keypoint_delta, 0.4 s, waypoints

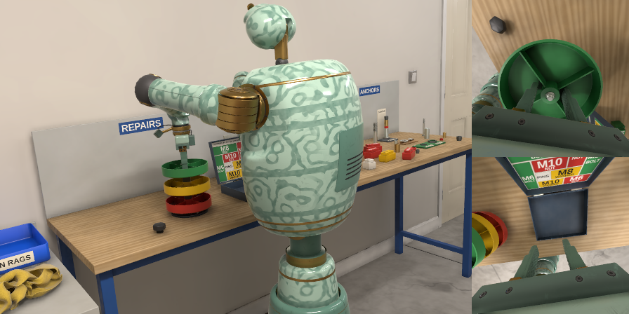R 22 290 1728, 0 100 0, 77 0 64, 48. L -213 358 1575, 0 100 0, -10 0 99, 48. Base. Camera 532, -2 21 98, 100 8 0

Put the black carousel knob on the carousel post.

R500500500 L500469498 B500500500
